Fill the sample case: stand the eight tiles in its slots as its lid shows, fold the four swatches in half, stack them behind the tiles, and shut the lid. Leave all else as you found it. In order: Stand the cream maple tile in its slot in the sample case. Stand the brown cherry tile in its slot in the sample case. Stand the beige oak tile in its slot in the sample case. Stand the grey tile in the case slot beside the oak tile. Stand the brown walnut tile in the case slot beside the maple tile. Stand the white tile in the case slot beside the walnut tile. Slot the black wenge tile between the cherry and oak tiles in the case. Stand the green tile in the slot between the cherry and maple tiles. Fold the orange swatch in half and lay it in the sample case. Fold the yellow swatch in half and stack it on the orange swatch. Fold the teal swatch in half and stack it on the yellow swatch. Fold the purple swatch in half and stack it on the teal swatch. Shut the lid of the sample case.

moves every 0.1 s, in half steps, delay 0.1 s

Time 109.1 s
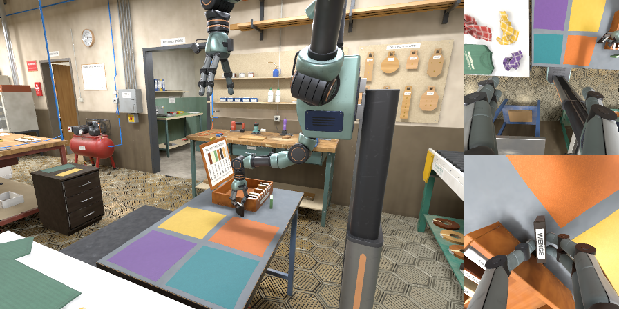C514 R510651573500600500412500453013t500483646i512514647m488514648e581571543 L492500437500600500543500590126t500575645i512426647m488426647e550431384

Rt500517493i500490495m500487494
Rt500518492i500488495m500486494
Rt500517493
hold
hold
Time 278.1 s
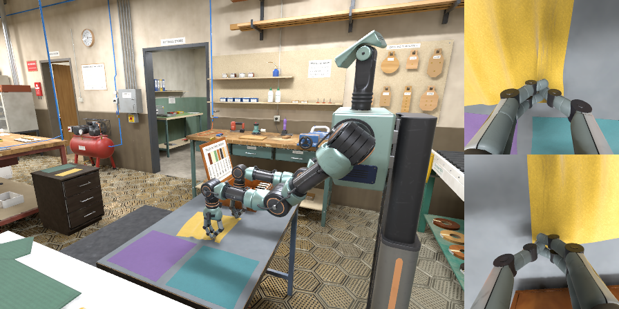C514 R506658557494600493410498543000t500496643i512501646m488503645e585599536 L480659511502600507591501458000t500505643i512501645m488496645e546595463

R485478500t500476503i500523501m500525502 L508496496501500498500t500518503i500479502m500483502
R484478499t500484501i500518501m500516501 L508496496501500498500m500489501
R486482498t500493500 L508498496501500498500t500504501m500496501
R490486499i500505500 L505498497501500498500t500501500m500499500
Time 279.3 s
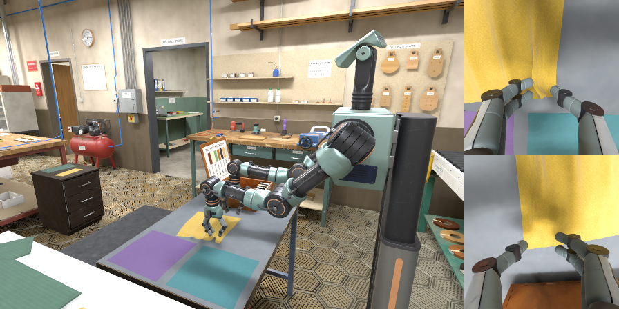C514 R501652557495600493410498543043t500469645i512529647m488530647e581595537 L482656511507599508590497457026t500522646i512479647m488479647e545595462

hold
L503498499
hold
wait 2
B504500500
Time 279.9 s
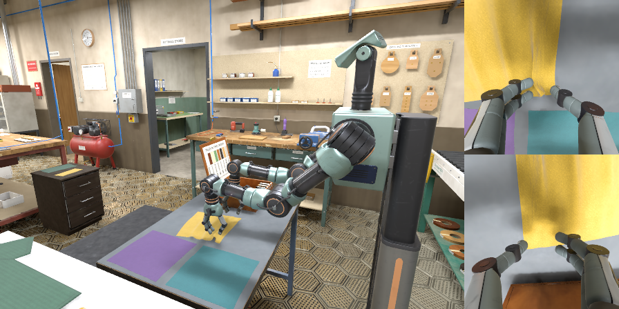C514 R501652557495600493410498543043t500469645i512529647m488530647e581595537 L482654511507599508590497457026t500522646i512479647m488479647e545595463

B515502500
B529503500
B538505500
B538504500
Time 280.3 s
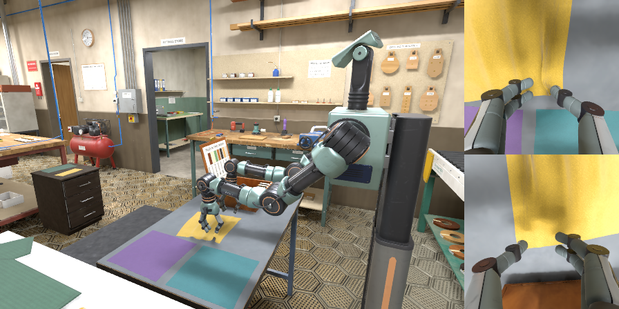C514 R492652560494600493410498543043t500469645i512529647m488530647e571595541 L473654514507599508590498458026t500522646i512479647m488479647e535595466

B530504500
B516502500
hold
hold
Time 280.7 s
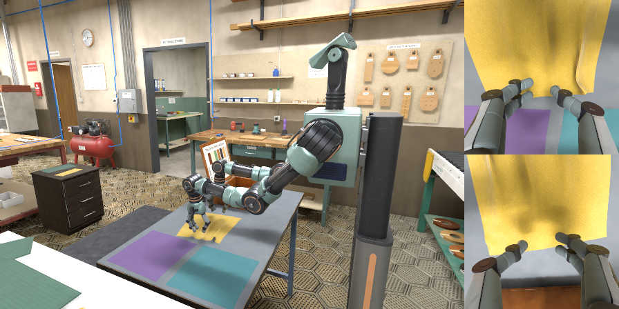C514 R483653563495600492410499543043t500469645i512529647m488530647e564596543 L464655517507599508590497457026t500522646i512479647m488479647e529596468

hold
hold
hold
hold
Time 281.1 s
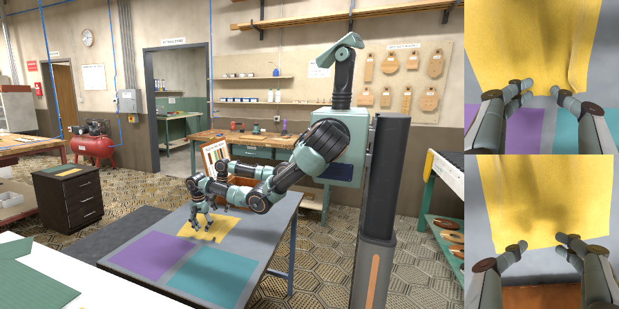C514 R484653563495600493410498543043t500469645i512529647m488530647e564595543 L465654516507599508590497457026t500522646i512479647m488479647e528595468

hold
hold
hold
hold
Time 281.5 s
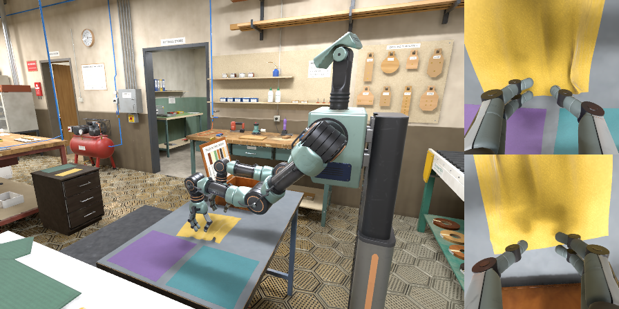C514 R485652563494600493410498543043t500469645i512529647m488530647e564595543 L465654516507599508590497457026t500522646i512479647m488479647e529595468

R492504506500496500500t500499500i500501500m500501500 L501500498499496502500t500507500i500493500m500493500
R486508510502494501500 L501502496499492504500t500509500i500491500m500491500
R488510513502492501500 L504504495499490504500
R491512510502492501500i500501500 L504504495499490504500
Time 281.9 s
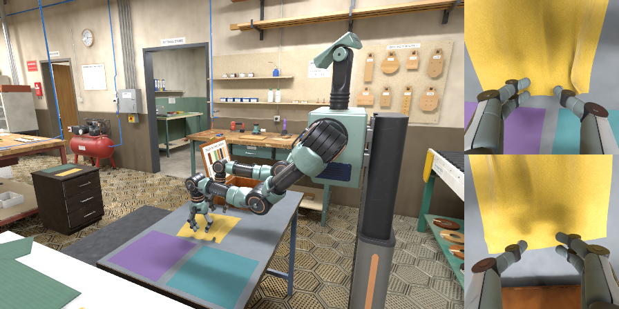C514 R482654565495600493408498539045t500468645i512530647m488530647e562593545 L465655516505600508592499462041t500530646i512472647m488472647e530596468

R492514506500492500500 L505508497499492504500
R494514505500492500500 L505512497499492504500
R499516504502494501500 L503516499499494504500
R499516502502494501500 L501516498501494503500
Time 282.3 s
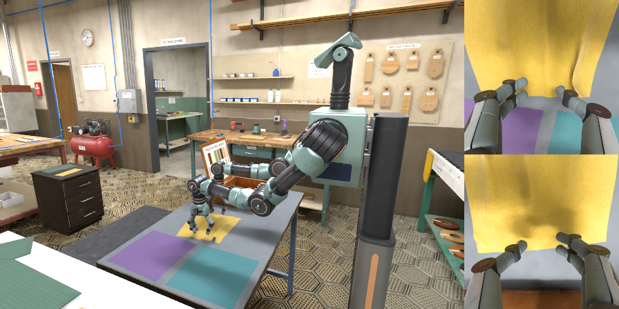C514 R480658566495600493406498534045t500468645i512531647m488531647e559590547 L465658515502600507594501467044t500531646i512470647m488470647e532598468

R503516499 L503516499499496502500
R503512499502496501500 L503514497499496502500
R503510499 L503510499
R503508499500498500500 L503508499
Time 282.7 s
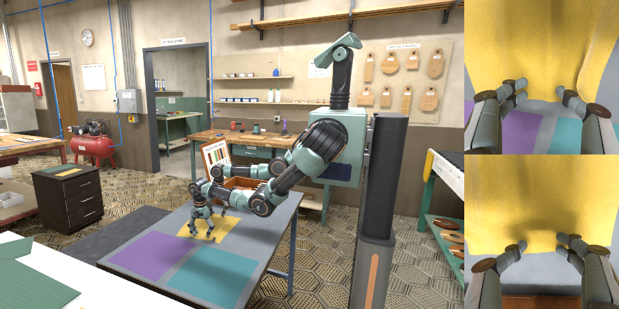C514 R480661566496600494405498532045t500468645i512531647m488531647e559590548 L465661515501600507595502469044t500531646i512470647m488470647e532598468

R503508499 L503508499499498502500
R503510499 L503510499
Rm500501500 L501512498
L500512500
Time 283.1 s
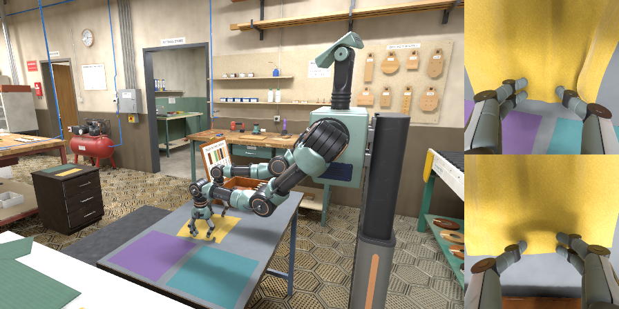C514 R480661566495600494405497532045t500468645i512531647m488531647e558588548 L466661515500600507595502470044t500531645i512470647m488470647e532598468

hold
hold
Rt500504501i500495500m500497501 Lt500497501i500505500m500504501
Rt500511500i500488499m500489500 Lt500489500i500513499m500512500
Rt500512500i500487500m500488500
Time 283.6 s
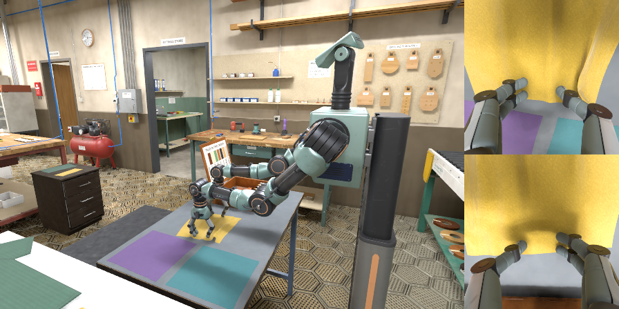C514 R480661566496600494405498532044t500468646i512529647m488530647e558588548 L465661515500600507595502470043t500532645i512472647m488471647e531597468

Rt500513500i500488500m500487500 Lt500494500i500513500m500513500
Rt500513499i500495500m500487499 Lt500501499i500505500m500513499
R500512500t500513500i500494500m500494500 Li500505500m500506499
Rt500508499m500494500 Lt500492498i500502499m500505498
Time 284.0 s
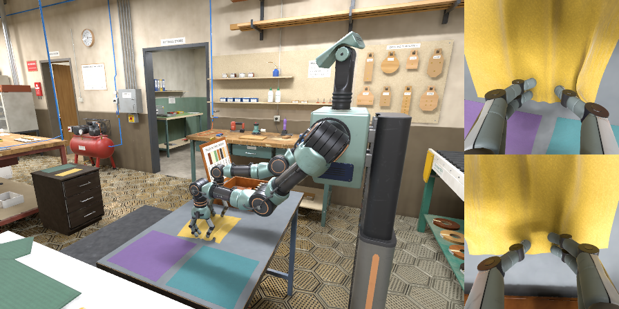C514 R481661566496600494405499531025t500475647i512517647m488518647e558588548 L465661515499600507595503470031t500531646i512485647m488480647e531597468

Rt500509499m500496500 Lt500482496i500509496m500510496
Rt500511498 Lt500473492i500514494m500517494
Rt500510499 Lt500474491i500514494m500516494
Lt500482493i500511496m500512496
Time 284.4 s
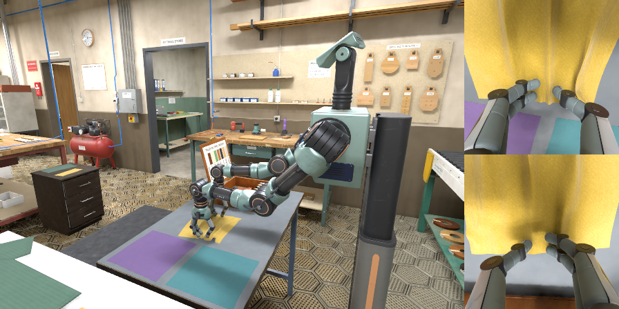C514 R481661566497600494405499531019t500476647i512513647m488513647e557588549 L466662515500600507595502470003t500514641i512495642m488491643e531597468

Rt500510497i500496499m500496499 Lt500491497i500508497m500509497
Rt500519493i500489496m500490496 Lt500492498i500508498m500507499
Rt500527488i500484493m500484493 Li500509497
Rt500525489 Lt500492497i500510497m500505499
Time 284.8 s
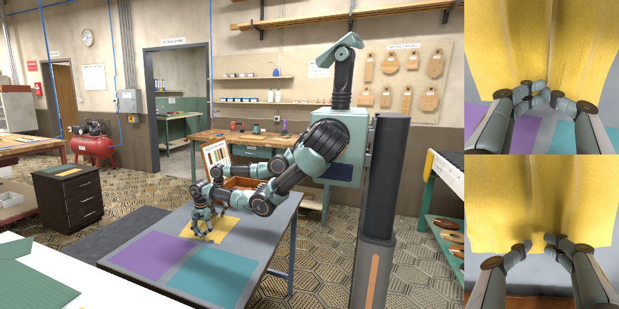C514 R481661566497600494405499531006t500483645i512507645m488507645e557588549 L466662515500600507595502470000t500507640i512498642m488500641e532598468

Rt500512495i500493497m500492497 Lt500493498i500509497m500503499
Rt500506498i500496499m500497499 Lt500495499i500507498m500501501
Rt500503500i500498500m500499501 Lt500498500i500504499m500498502
Rt500501501i500500501m500500501 Lt500501501i500502500m500497502
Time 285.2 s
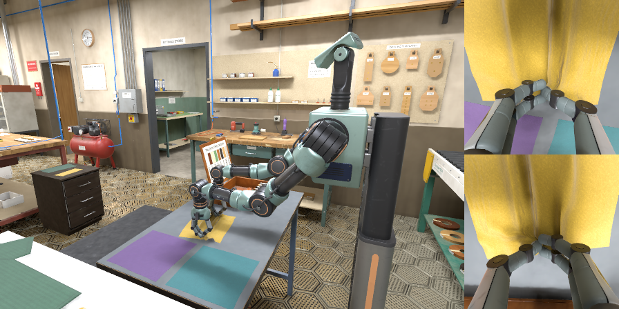C514 R480662566496600494405498531000t500492642i512503643m488503643e558588548 L465662515500600507595502470000t500507641i512499644m488501642e532598468

Rt500499501i500501501m500502501 Lt500502502i500501500m500496502
Rt500498501i500501501m500502501 Lt500504503i500500501m500495503
Rt500497502i500502502m500503502 Lt500505503i500499502
Rt500496502m500503502 Lm500495503
R504500499501500498500i500502501m500504502 L503502499499500497500t500505503
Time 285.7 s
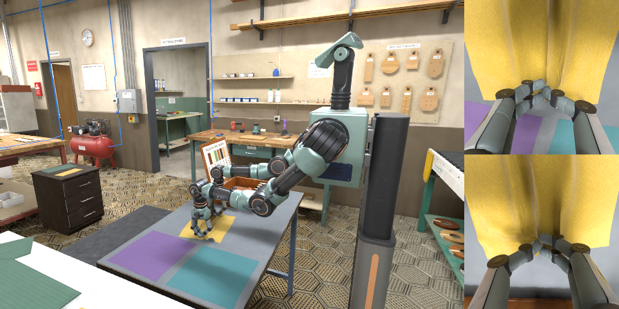C514 R480662566495600494405498531000t500491643i512505646m488503644e558589548 L465662516500600507595503470000t500509642i512498645m488498644e532598468

R502496501499500496500t500496502m500504502 L503498499499500496500
R497492501t500496502i500504501m500506502 L498492499t500505502i500496501m500494502
R492488504t500494502i500508501m500510502 L494488500t500505502i500491501m500490502
R491488503t500493501i500510501m500511502 L491488501t500505501i500488500m500489501
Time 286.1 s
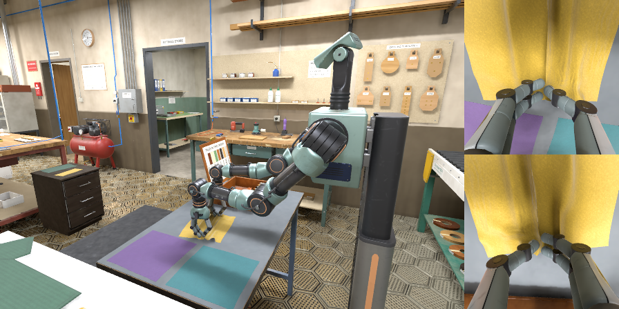C514 R479661566498600494405500531006t500486645i512509647m488509646e556586549 L464661516502600507596500470003t500514645i512494647m488492646e530597468

R491492503i500509500m500509500 L491494501i500490500
R496500501m500505500 L496502501m500495500
R500506500 L498508499
R503510499i500501500 L502510501
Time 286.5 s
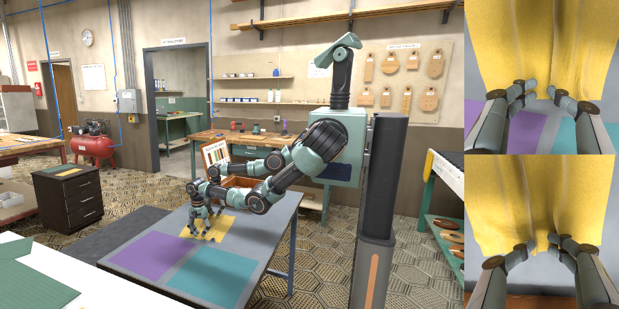C514 R477661567498600494405500531019t500481646i512517646m488517646e554583551 L463661516502600507596500470015t500517645i512485647m488485646e529596468

R503508499 L503508499
R504508499 L503510499
R504510499t500504500i500497501m500497501 Lt500497501i500503500m500503501
R507510498t500505500i500496500 L504510499t500493498i500506498m500505499
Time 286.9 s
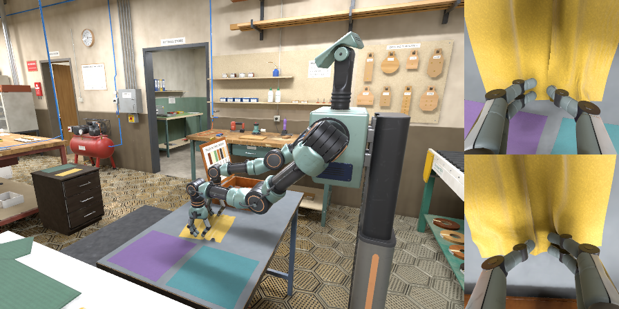C514 R477661567497600494405499531019t500481646i512517646m488517646e553581551 L463661516501600507596501470014t500516645i512485647m488485646e528595468

R512510495i500496500m500496500 L507510498t500484493i500513495m500512496
R516510495t500505498i500496499m500496499 L511512497t500478489i500517493m500518493
R521510494t500513494i500490496m500488496 L516510495t500485493i500512495m500515494
R521510492t500520490i500485493m500482493 L516506495t500494498i500507498m500509497
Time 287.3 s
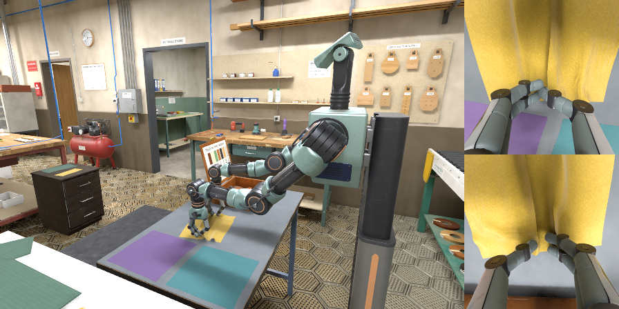C514 R478661567496600494405498531008t500488644i512511646m488516646e556585550 L463662516501600507595501470000t500501639i512496643m488494643e530596468

R521510492i500486494m500481493 L516504497t500513507i500492504m500492505
Rt500509496i500492497m500487496 L514504496m500491505
R509504497t500503500i500497500m500494499 Lt500511505m500490505
Rt500499502i500500501m500497500 Lt500507502m500490504
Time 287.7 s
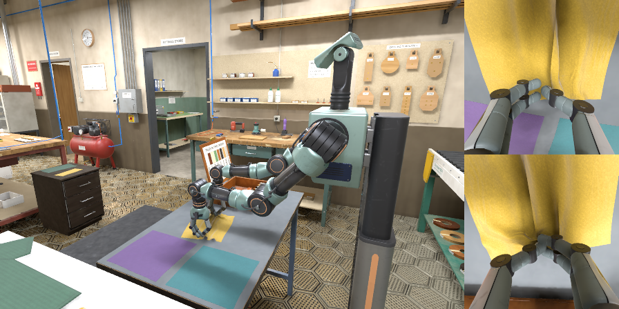C514 R480662566497600494405499531000t500498640i512502642m488505643e557587549 L465661515501600507596502470002t500509644i512489646m488491645e531597468

R505504497t500497503i500502502m500499501 Lt500506502
Rt500495503i500502502m500500501 Lt500506502m500490504
Rt500495503m500501501 Lt500507502m500489504
R502498501500500500500t500495503i500502501m500501501 L500498500500500500500
Ri500501501 Lt500507503m500488505
L500500500m500489504
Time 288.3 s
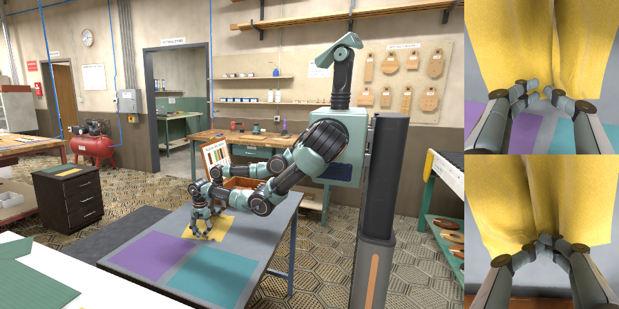C514 R480661566497600494405499531000t500495643i512505645m488506645e557587549 L465661515501600507596501471010t500515645i512488647m488488647e531597468

R503500499t500499501
hold
Lt500501500
Rt500498501m500501501
R503496499t500496501i500503500m500504501 L503498499
R503492499t500491502i500508501m500509502 L503492499t500499500m500493502
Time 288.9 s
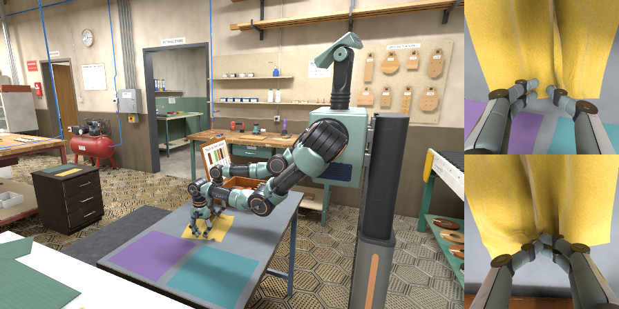C514 R480661566497600494405499532000t500493644i512506646m488506645e557587549 L465661515501600507596501471012t500516646i512488647m488485648e531597468

R503488499t500488502i500512501m500511502 L500484500500502500500t500499500
R503486499t500490501m500509501 L500478500502506501500t500498499m500500499
R503484499 L498474499502508501500m500506498
R501482498499504502500 L496476499500508500500t500496500i500503500m500510498
